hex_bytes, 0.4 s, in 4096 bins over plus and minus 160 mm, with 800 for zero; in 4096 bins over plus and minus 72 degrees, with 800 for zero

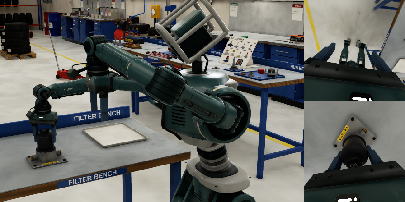R -464 604 1719, 0 100 1, -98 0 18, 68. L -167 356 1267, 0 100 0, -38 0 93, 110. Base. Camera 701, 0 25 97, 100 1 0

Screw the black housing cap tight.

7FC7FE8038017FB880775800800800800800800000800800800
